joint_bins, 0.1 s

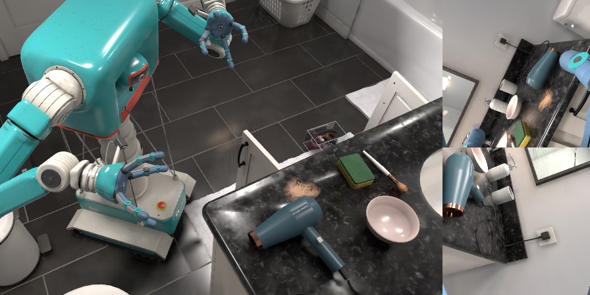R joints -26 62 50 143 -124 38 -84, 395 -449 208, 99 12 -7, 14 -90 41, 126, tips 0 -92 110, 86 0 115, 0 86 115, -86 0 115. L joints 49 21 -10 138 -124 71 -92, 403 26 249, 44 -90 -7, -87 -40 -28, 97, tips 0 57 124, 96 0 108, 0 -54 124, -96 0 108. Torso joints 333. Camera 609 -832 892, -14 61 -78, 96 28 5

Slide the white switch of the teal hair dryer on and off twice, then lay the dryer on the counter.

147 129 104 123 109 132 136 255 128 130 130 127 128 129 128 127 129 129 128 129 128 128 128 128 128 128 128 169 128 126 128 128 128 128 128 131 128 128 128 128 128
